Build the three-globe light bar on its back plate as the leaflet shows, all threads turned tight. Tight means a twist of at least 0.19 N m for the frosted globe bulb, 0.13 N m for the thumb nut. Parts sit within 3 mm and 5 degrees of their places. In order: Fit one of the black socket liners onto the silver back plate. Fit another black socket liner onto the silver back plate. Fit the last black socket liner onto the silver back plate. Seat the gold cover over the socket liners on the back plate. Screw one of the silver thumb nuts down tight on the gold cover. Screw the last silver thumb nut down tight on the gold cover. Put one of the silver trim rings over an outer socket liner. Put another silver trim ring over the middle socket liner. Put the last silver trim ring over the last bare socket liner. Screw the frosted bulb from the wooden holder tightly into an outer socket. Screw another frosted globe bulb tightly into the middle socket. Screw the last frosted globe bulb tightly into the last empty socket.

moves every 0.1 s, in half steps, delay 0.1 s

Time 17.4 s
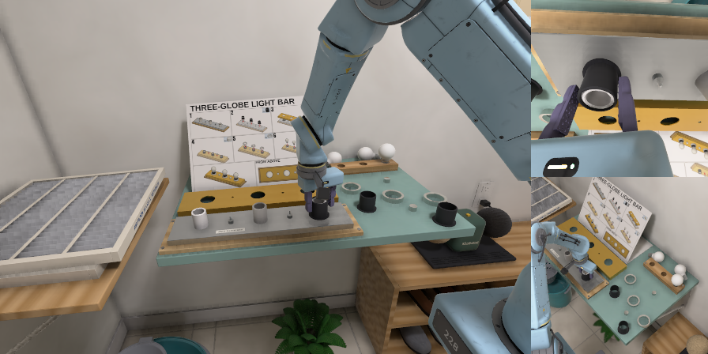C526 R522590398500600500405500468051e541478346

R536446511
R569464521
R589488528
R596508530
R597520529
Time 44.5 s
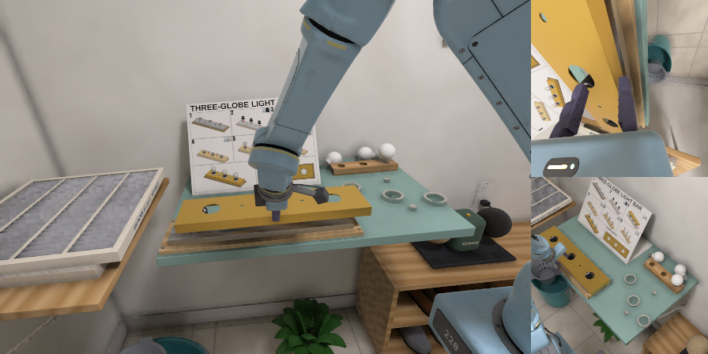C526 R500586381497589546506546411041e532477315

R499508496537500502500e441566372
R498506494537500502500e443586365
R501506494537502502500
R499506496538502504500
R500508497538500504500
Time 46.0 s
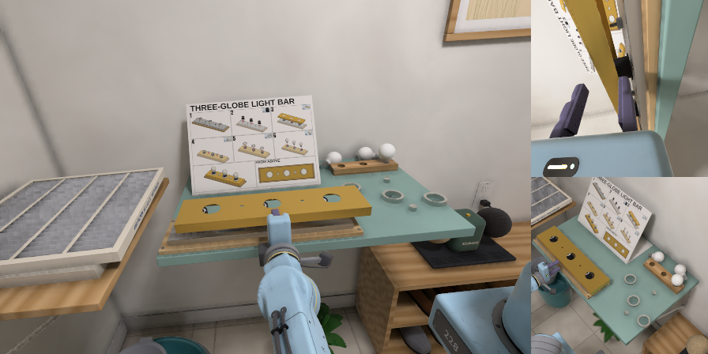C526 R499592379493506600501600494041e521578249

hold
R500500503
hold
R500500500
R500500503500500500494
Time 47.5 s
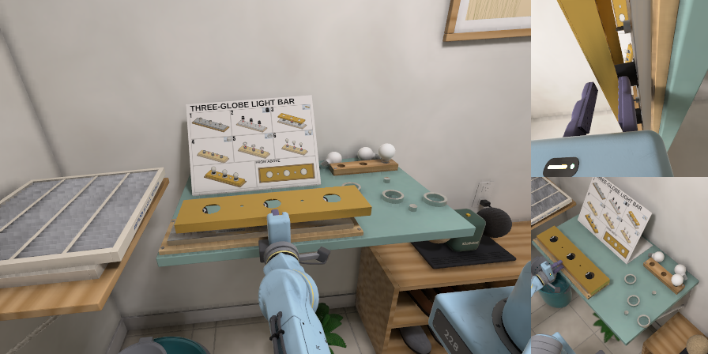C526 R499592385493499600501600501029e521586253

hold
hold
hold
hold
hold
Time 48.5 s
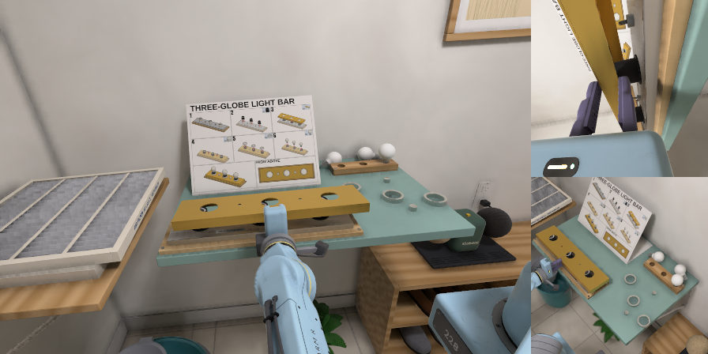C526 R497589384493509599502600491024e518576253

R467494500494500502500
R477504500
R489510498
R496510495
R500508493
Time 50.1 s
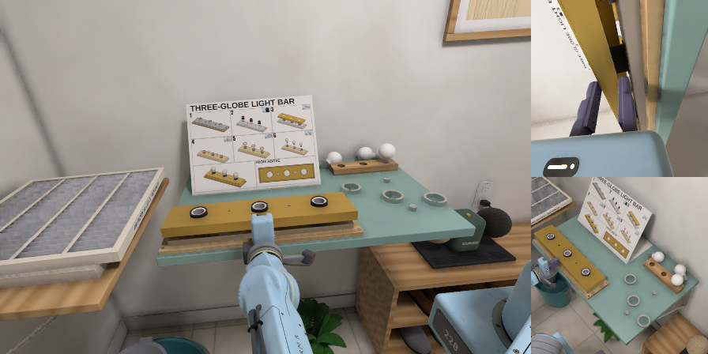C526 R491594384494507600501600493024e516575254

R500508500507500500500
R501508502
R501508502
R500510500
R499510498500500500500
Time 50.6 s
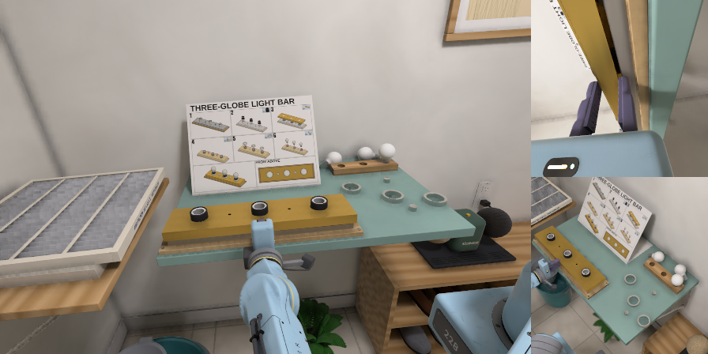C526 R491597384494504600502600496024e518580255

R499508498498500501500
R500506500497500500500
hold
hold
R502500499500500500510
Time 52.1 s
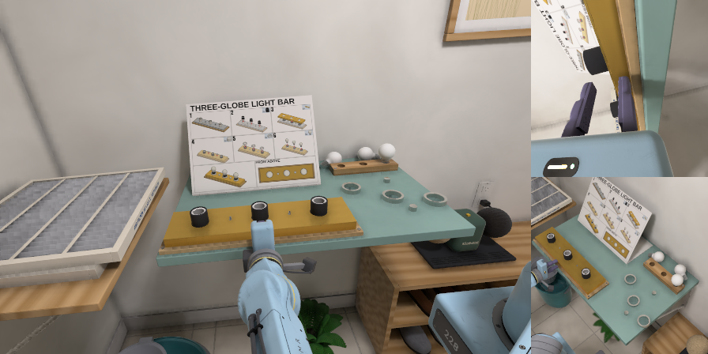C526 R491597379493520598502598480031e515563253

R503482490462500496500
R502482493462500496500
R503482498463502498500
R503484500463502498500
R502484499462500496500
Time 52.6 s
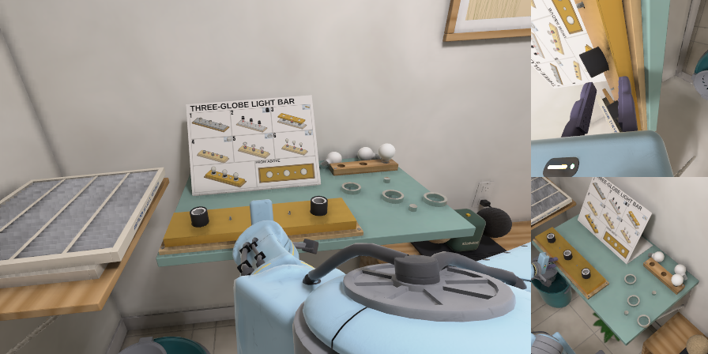C526 R492592378495550586504586450031e512529263

R502482499460500497500e528354607
R506482501460500497500e538368617
R507482502459500496500e549376631
R507480502458500497500e557394635
R508482501459500499500e562414628
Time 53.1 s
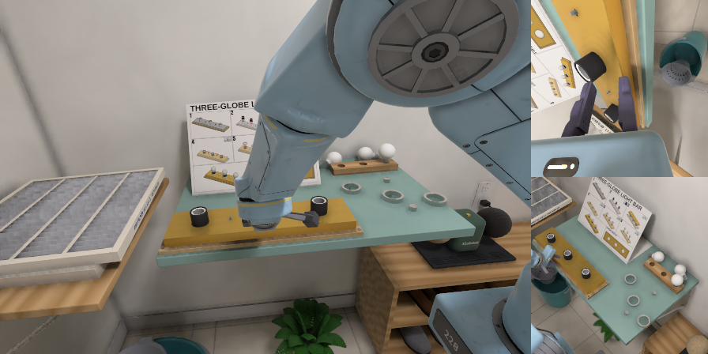C526 R493588378497578562506562422031e521491293

R511482502460500497500e563434623
R512480506459500496500e559452611
R512480506458498497500e554466597
R518480507453498498500e548478589
R522480509449500496500e540488583
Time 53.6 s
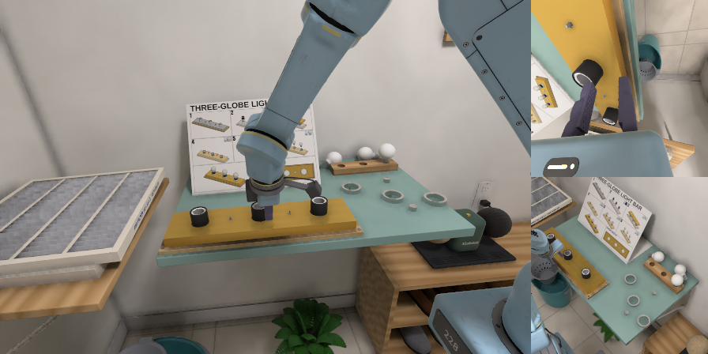C526 R496582379498596527507527404031e537474324

R519484508459500496500
R515490506472500499500
R508498501484500499500
hold
R500502500
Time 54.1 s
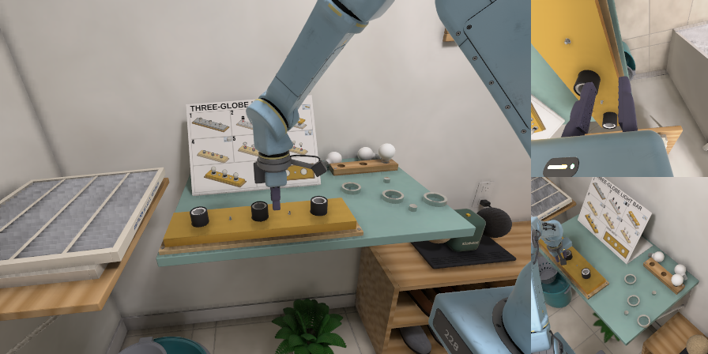C526 R500578381500600500508500400031e545472339

hold
hold
hold
R528500507500498500500
R556500515500496500500
R580498522500494500500
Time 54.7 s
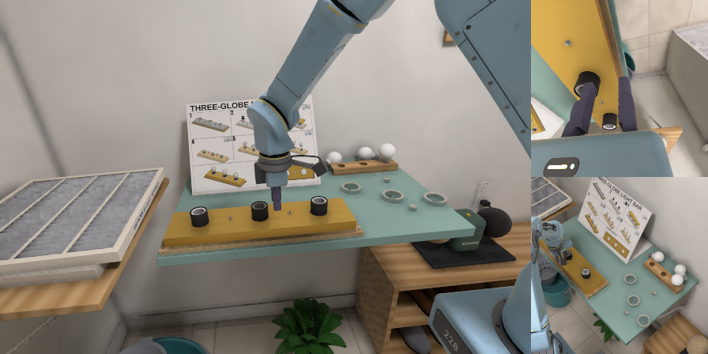C526 R504578382500600500509500400031e548471340

R589498525500492500500
R598500526500490500500
R597502525500490500500
R594504524500492500500
R595506526500492500500
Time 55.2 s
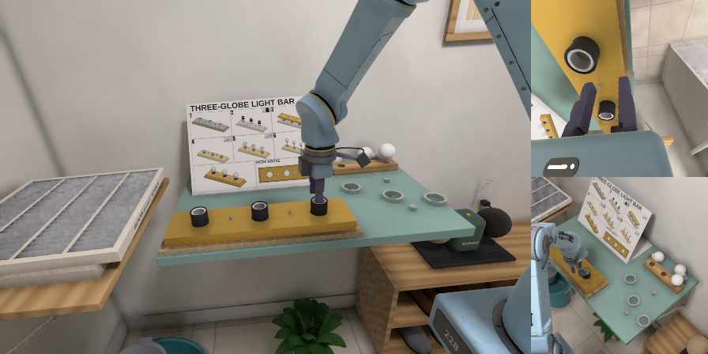C526 R527578388500600500516500401031e559466344

R596508527502492499500
R596510527502492499500
R595512526500492500500
R593516527500492500500
R593518527499490498500
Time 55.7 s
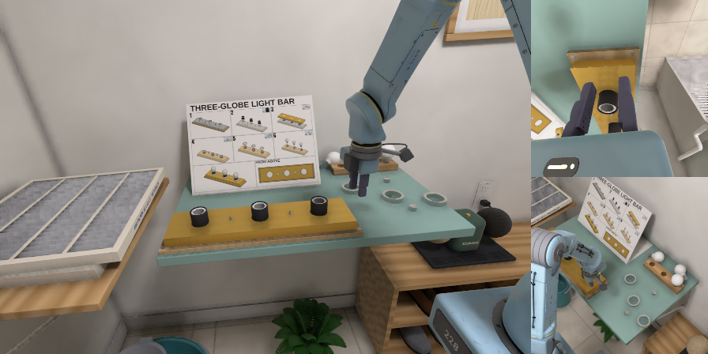C526 R556581395500600500524500403031e574464351

R595520526499490498500
R594522524500492500500
R592522526502492499500
R592524526502492499500
R589526525500492500500
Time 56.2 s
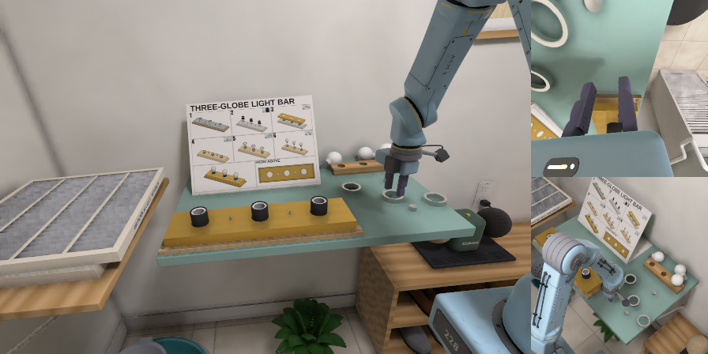C526 R582587402500600500533500405031e586466361

R577524522500494500500
R558518516500494500500
R532508509
hold
hold
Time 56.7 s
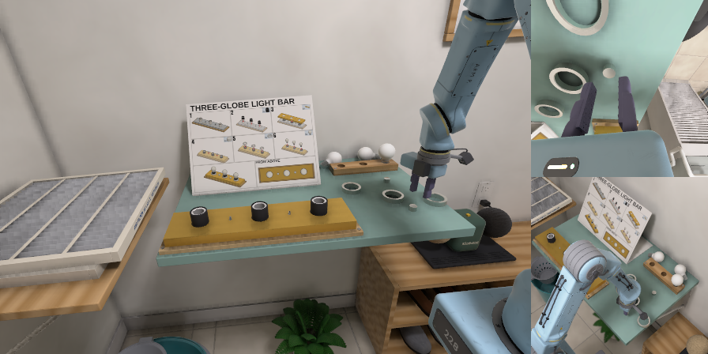C526 R598592406500600500537500407031e595469367

hold
R490516500
R481530502
R484540502
R493542500
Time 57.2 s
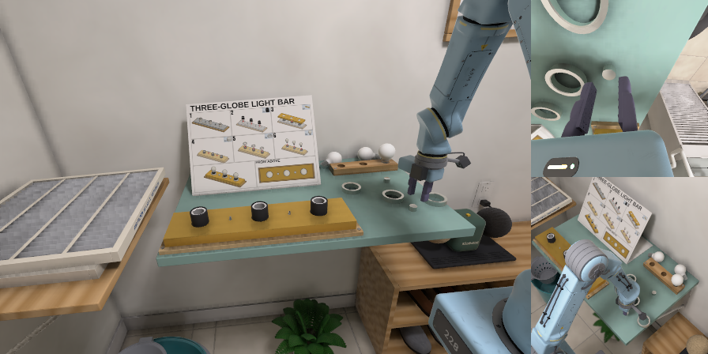C526 R596595406500600500537500407031e594471370

R497534500
R498522501501500502494
R498512504
R499504506500500500500
R498500504
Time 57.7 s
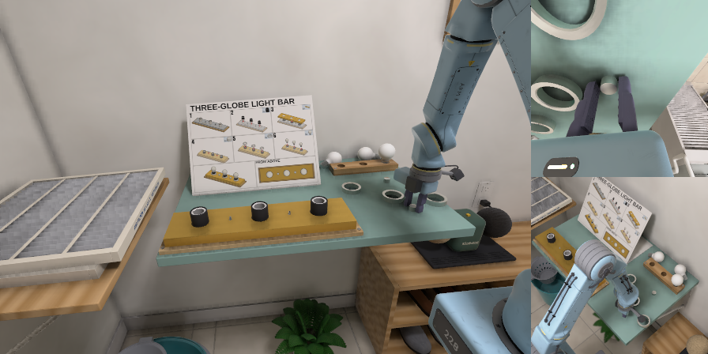C526 R595603407499600500537500407025e594476376

hold
hold
R500500500500500500475
hold
hold
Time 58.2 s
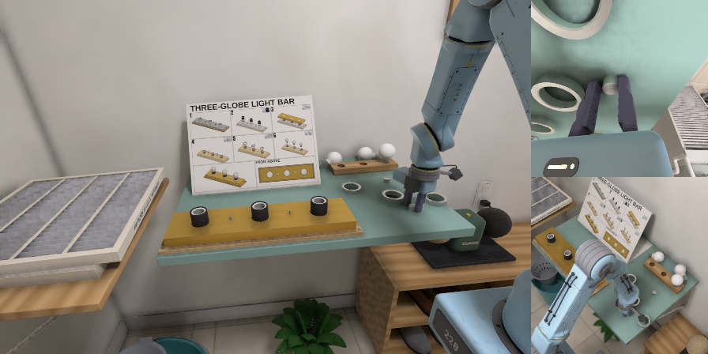C526 R594603407500600500537500407019e593476376

hold
hold
hold
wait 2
R497474500500498500500
R489448498500492500500
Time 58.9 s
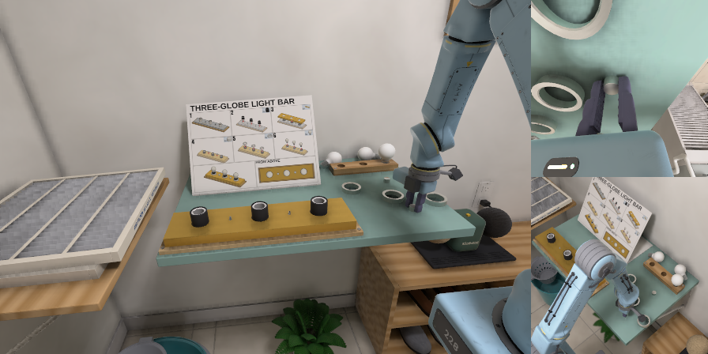C526 R594603407500600500537500407018e593475375

R464438495500482500500e475462447
R435440494500472500500
R417448493500468500500
R413458491500470500500
R408464492500470500500
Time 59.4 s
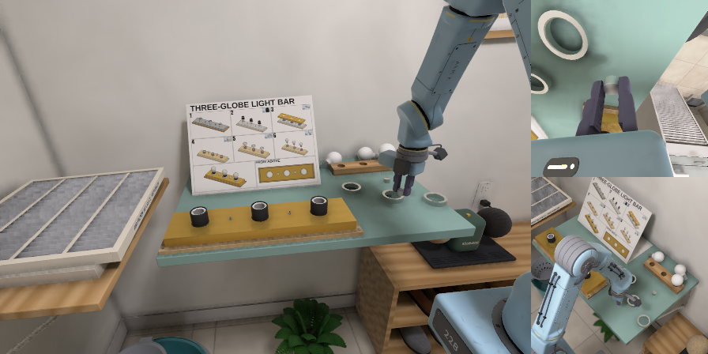C526 R582588406500600500554500416018e587467363

R407468490500468500500
R407472490498468501500
R407476490498470501500
R406478491500470500500
R403482491500468500500
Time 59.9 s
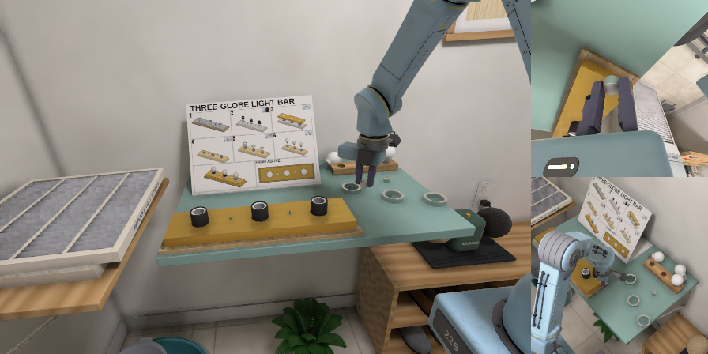C526 R556579404500600500577500436018e578465356

R403486491500468500500
R403488491500470500500
R402488489500470500500
R402490489498468501500
R403494491500468503500
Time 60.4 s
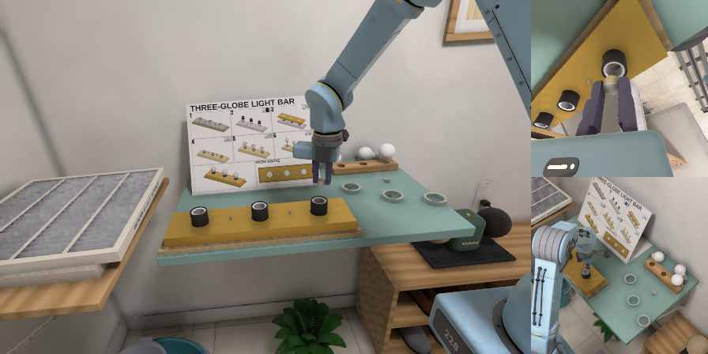C526 R526575401500600500593500464018e565469357

R401498492501470502500
R400502491500470500500
R400504491500468500500
R400508491500468500500
R403514491500470500500
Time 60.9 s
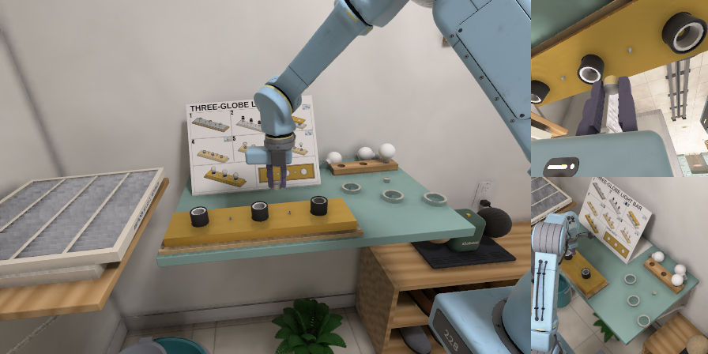C526 R501575399500600500600500491018e554476360

R404520493501470502500
R408526492501470502500
R430536493500474500500
R456538495500480500500
R480524500
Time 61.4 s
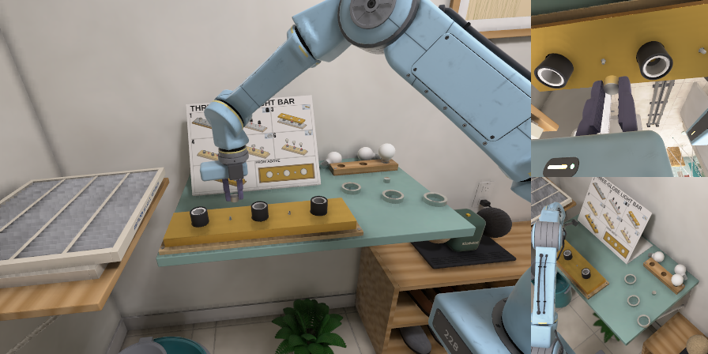C526 R476583397501600500598499521018e537492364

R493508500
hold
hold
R503508500498500501500
R502518499498498501500
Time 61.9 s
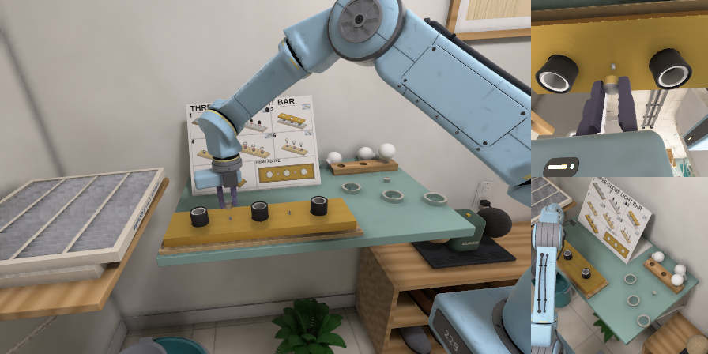C526 R474585397500600500597500523018e537493364

R502524499
R500524500
R500518500
R500516500
R500514500
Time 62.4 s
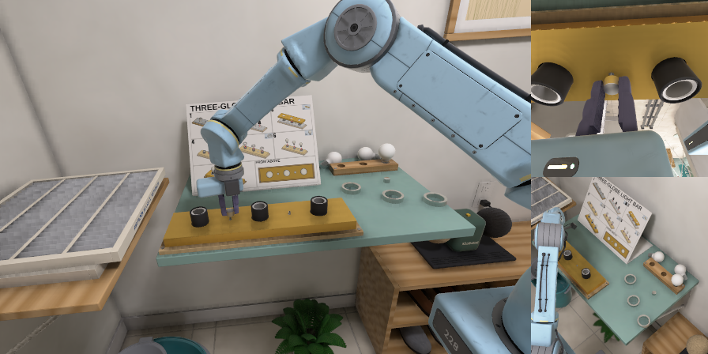C526 R474591397500600499597501524018e535496366

R500510500
R500508500
R500508500
hold
hold
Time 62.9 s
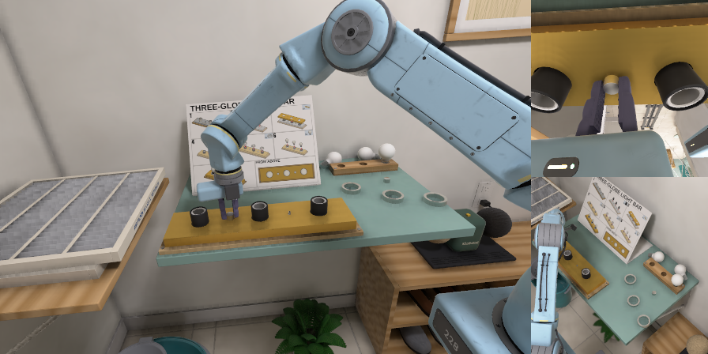C526 R474593397499600499597501524018e535497366

R503504498500548500500e487496480
R502504493500596500500
R500504493502612499500
R500504493500612497500
R498504494499616498500
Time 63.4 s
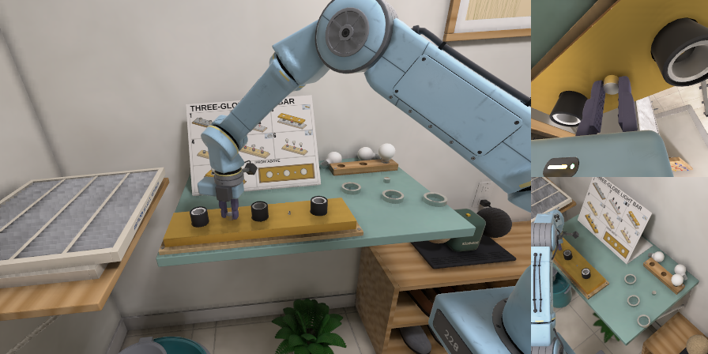C526 R474593395499600500591501458018e532495360

R496504495499618498500
R495504496500620497500
R493504498500620497500
R493504500499620498500
R494504502499618498500
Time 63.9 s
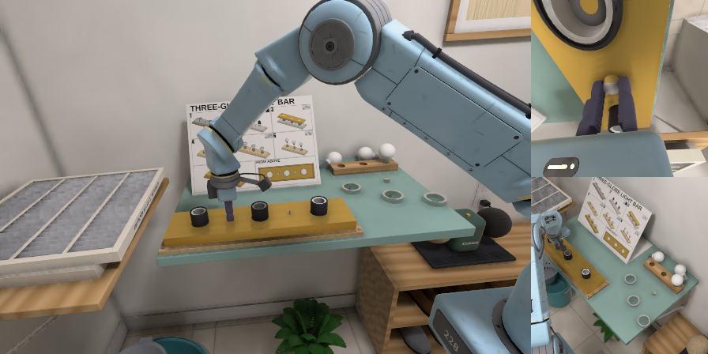C526 R472593394499600501492501400018e523497348

R494504505499620498500
R495504506499620498500
R496504508499620498500e468528464
R498504507499620498500
R499504508499620498500
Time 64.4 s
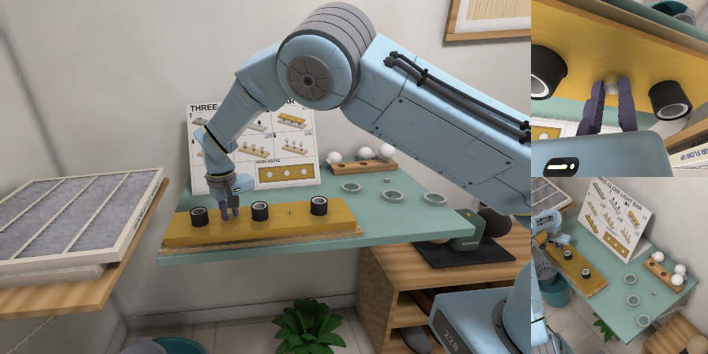C526 R470593395500600501407500464018e515503339

R502504509499620498500
R502504509499620498500
R504504509499618498500
R506504508499620498500
R506504505500618500500
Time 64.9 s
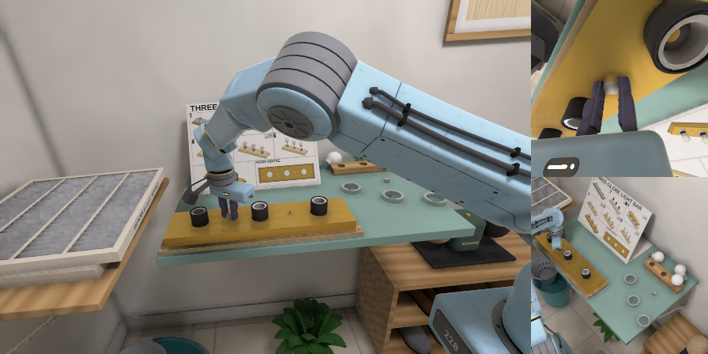C526 R470593398500600500420500560018e510509334

R508502504500620500500e477536473
R508502504499618498500e477542473
R508502501500620500500
R509502498500620500500
R508502497498618501500
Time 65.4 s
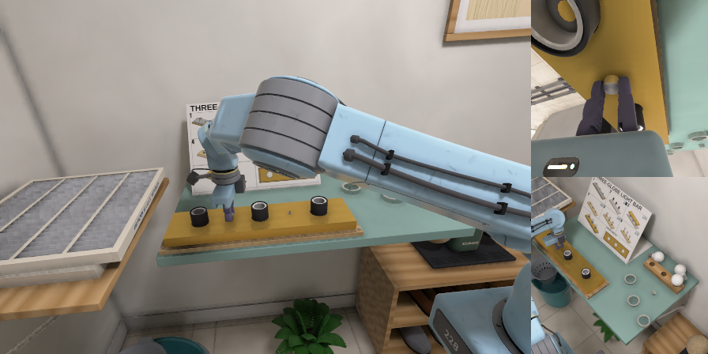C526 R472593399500600500521500598018e504519327

R506502495500616500500
R505502494500618500500
R502502493500614500500e485548476
R501502494500578500500
R499502498500532500500
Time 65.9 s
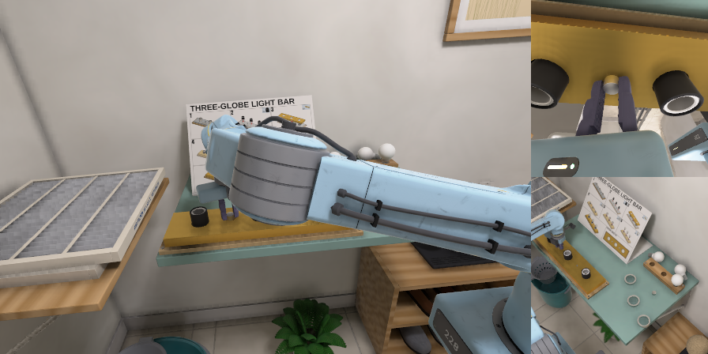C526 R474593397500600500596500530018e500529320

hold
hold
R500500500
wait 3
R500500500500500500510
R500500500500500500508
hold
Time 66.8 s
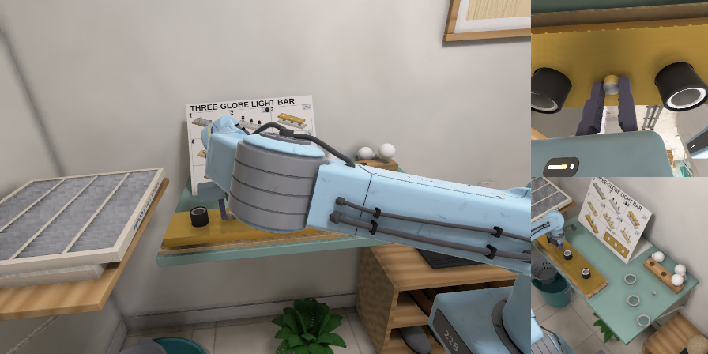C526 R474593397500600500597500523026e500531319

hold
R498500501500492500500
R499502506500454500500
R499502508500410500500
R497502510501388502500
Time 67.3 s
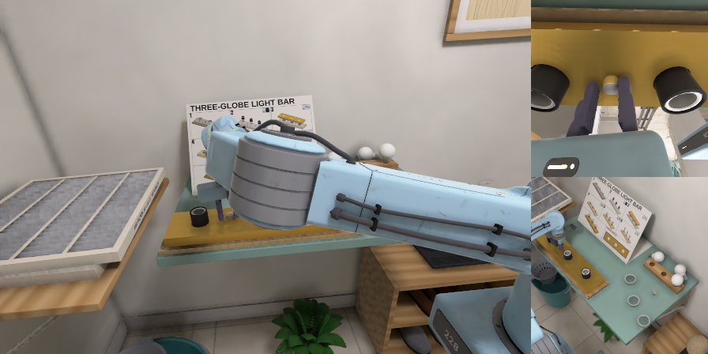C526 R474593398500600500589500546026e501527322

R493500508501386502500
R489500506500384500500
R488498504500382500500
R488498501500384500500e515470524
R489500496500382500500
